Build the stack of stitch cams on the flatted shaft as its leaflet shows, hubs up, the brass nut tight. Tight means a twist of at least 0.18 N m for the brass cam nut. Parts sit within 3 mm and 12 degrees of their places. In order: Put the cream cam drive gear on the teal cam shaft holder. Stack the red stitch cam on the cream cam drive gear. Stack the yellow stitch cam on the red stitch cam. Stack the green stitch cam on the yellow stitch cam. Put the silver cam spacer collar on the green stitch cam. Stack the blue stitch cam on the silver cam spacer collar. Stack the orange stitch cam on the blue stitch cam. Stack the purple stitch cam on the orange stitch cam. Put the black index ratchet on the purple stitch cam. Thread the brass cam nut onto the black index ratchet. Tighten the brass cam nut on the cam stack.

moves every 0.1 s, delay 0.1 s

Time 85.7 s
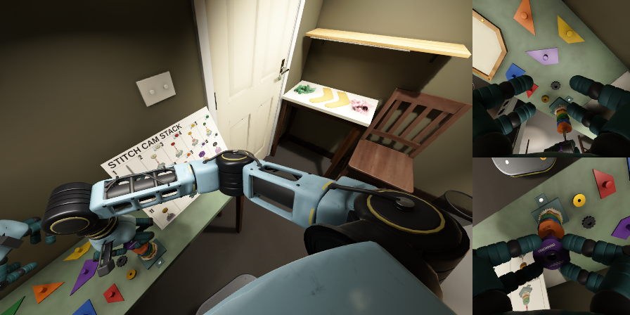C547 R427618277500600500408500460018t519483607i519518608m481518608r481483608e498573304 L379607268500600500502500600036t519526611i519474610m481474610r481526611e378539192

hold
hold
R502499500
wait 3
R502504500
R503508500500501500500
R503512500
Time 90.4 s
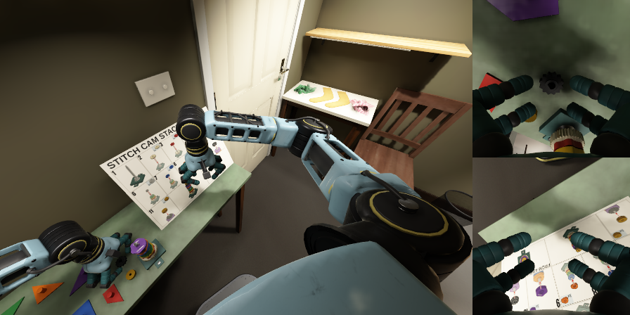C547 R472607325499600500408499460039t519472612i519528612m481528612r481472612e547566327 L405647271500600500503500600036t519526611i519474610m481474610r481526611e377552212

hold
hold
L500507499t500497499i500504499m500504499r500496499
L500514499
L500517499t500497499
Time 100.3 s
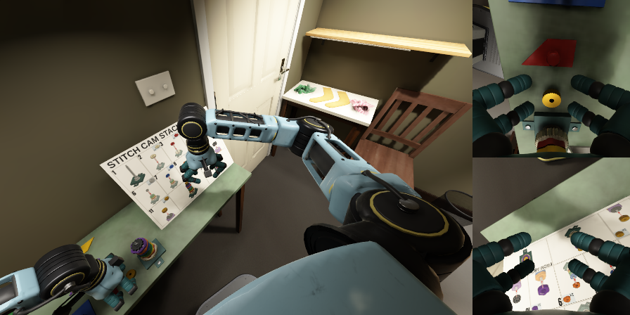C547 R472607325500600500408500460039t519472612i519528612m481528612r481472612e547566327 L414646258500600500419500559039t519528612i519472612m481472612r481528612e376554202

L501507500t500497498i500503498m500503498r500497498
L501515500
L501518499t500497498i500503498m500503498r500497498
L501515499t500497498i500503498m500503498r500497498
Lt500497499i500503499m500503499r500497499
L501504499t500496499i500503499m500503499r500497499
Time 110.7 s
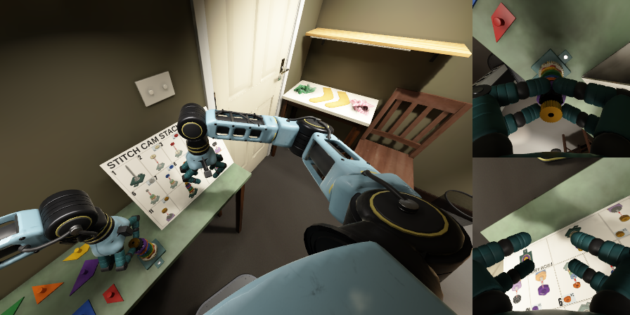C547 R472607325500600500408500460039t519472612i519528612m481528612r481472612e547566327 L422622277500600500506500600000t519508605i519493604m481482608r481518608e379544219

L505499510501572500500
L507499508501572500500t500502502i500497502m500505497r500495497
L509499507501572500500t500504503i500493504m500501500r500499500e505498513
L511499505501572500500t500504503i500494504e504497511
L512499503501572500500t500501500i500499500m500505497r500494497e504497510
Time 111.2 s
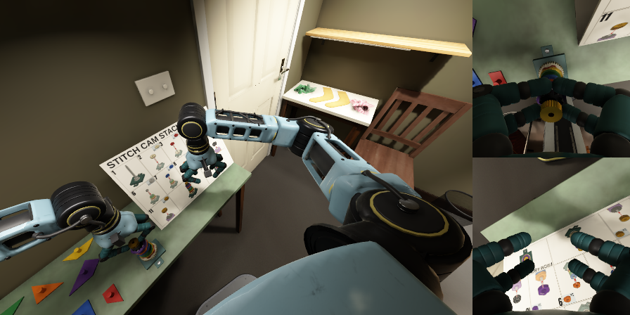C547 R472607325500600500408500460039t519472612i519528612m481528612r481472612e547566327 L425622281500600500589500546003t519510607i519491606m481481608r481519609e381544223

L512499500500573500500t500497497i500505496m500510494r500490494e503498508
L512499498500573500500t500495496i500507495m500511493r500489493e503499507
L511499495500572500500t500497498m500510494e502499504
L511499493500572500500i500502499e500499501
L509499491500572500500t500501501i500499501m500508495r500492495e500499500
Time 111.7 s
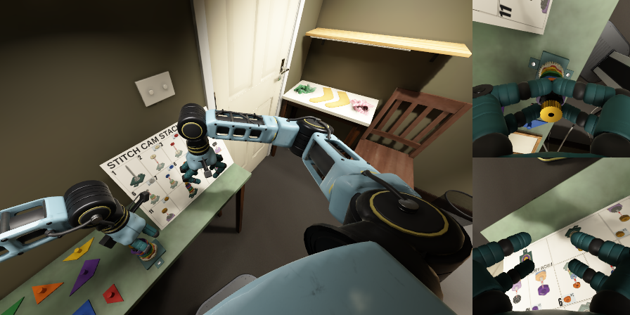C547 R472607325500600500408500460039t519472612i519528612m481528612r481472612e547566327 L429622281500600500585500447000t519507605i519494604m481482608r481518609e382543226

L507499490500572500500t500504503i500495504m500503499r500497498e499498498
L505499489500572500500t500504503i500494504m500501499r500499499e499498497
L503499488500569500500t500501501i500498501m500505497r500495497e498499494
L501499489499564500500t500497498i500504497m500510494r500490494e499499496
L500499490499554500500t500496497i500506496m500511493r500489493e499499496
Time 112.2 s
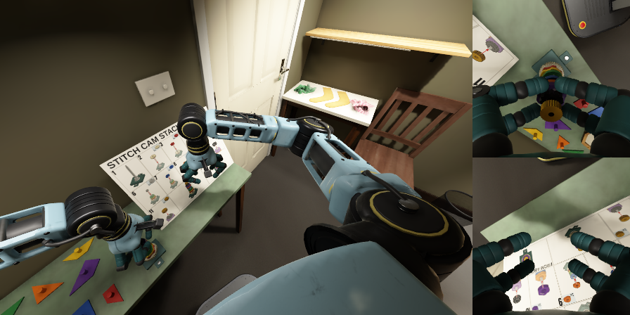C547 R472607325500600500408500460039t519472612i519528612m481528612r481472612e547566327 L432622277500600501499501400005t519511607i519490607m481481609r481519609e381543224

L499499493499542500500
L500499495500526500500i500502499m500510494
Lt500499500
Lt500502502i500497502m500505497r500494497
Lt500504503i500493504m500501499r500498499
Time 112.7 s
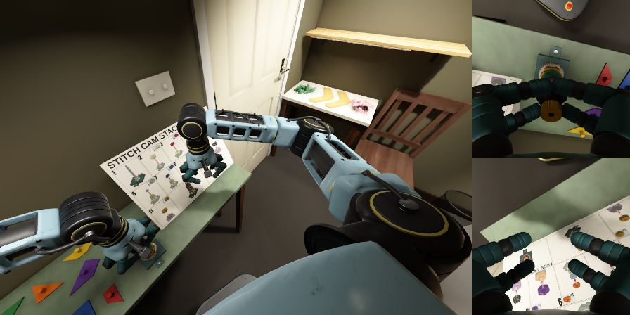C547 R472607325500600500408500460039t519472612i519528612m481528612r481472612e547566327 L431622275500600500454500411000t519508605i519494604m481482608r481518609e381542223

hold
Lt500501500i500499501m500505497r500494497
Lt500496497i500505496m500510494r500490493
Li500507495r500489493
Lm500510494
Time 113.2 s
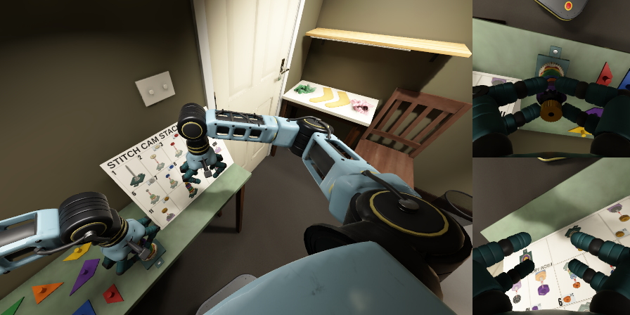C547 R472607325500600500408500460039t519472612i519528612m481528612r481472612e547566327 L431622274500600500454500411001t519509606i519491606m481482609r481518609e381542223

L501499499500499500500t500501500i500501499m500508495r500492495
L501499500500496500500t500508503i500492503m500502498r500498498
L501499501500488500500t500511503i500484505m500496500r500504500
L502499503500478501500t500515503i500483505m500494500r500506500
L502500505500465501500t500511502m500493501r500506501
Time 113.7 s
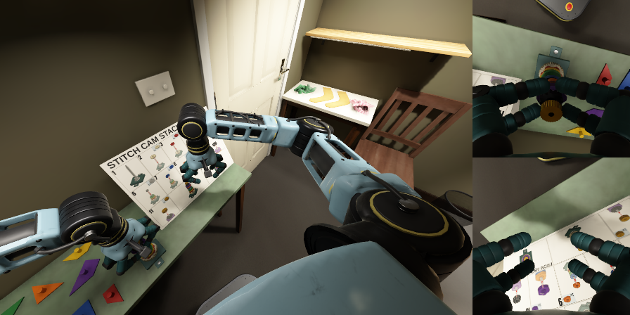C547 R472607325500600500408500460039t519472612i519528612m481528612r481472612e547566327 L431622275501600500461500408014t519516608i519485607m481480609r481520609e381543223

L502500507500452500500
L498500507500441500500m500498501r500502501e502501505
L493499506500434500500
L490499503500431500500
L489500499500430500500
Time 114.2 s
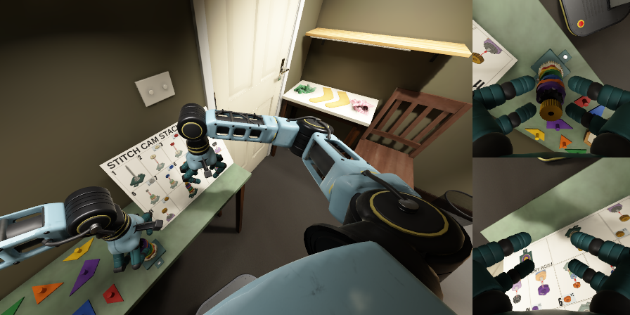C547 R472607325500600500408500460039t519472612i519528612m481528612r481472612e547566327 L430622278500600499534499406032t519524609i519476609m481475610r481525610e381544224

L490500496501429500500r500499499e497501491
L493500492500429500500e496500489
L496499490500429501500e497500491
L500499488500429500500e498501492
L505499489500429500500
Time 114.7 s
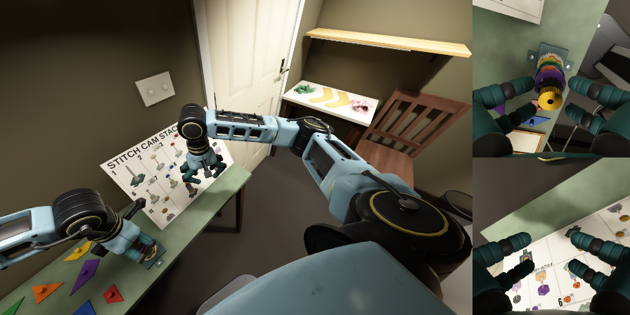C547 R472607325500600500408500460039t519472612i519528612m481528612r481472612e547566327 L427622276500600500598500479032t519524609i519476609m481475610r481524609e380544220

L509500491500429500500
L511500495499429500500
L511500500499429500500
L509500505500429500500e505501513
L507499508500429500500
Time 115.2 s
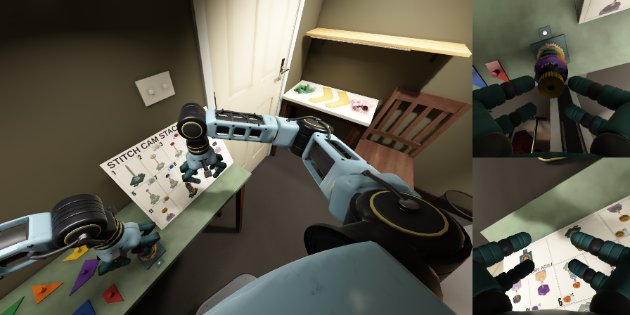C547 R472607325500600500408500460039t519472612i519528612m481528612r481472612e547566327 L430622274500600500569500573032t519524609i519476609m481475610r481524609e380545221

L505499509500429500500
L503499510500429500500
L500500510500429500500
L498500510500428500500e502501506
L496500509500429500500e502500505
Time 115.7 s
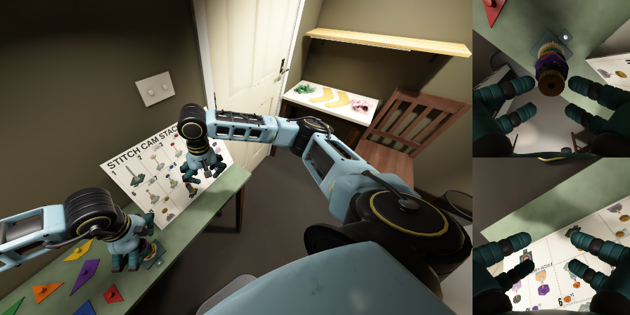C547 R472607325500600500408500460039t519472612i519528612m481528612r481472612e547566327 L431622278500600500474500597032t519524609i519476609m481475610r481524609e381547224

L494499508500429500500e502500504
L492499507500429500500e500502500
L490499505500429500500e500502499
L490500502500431500500
L490500500500434500500
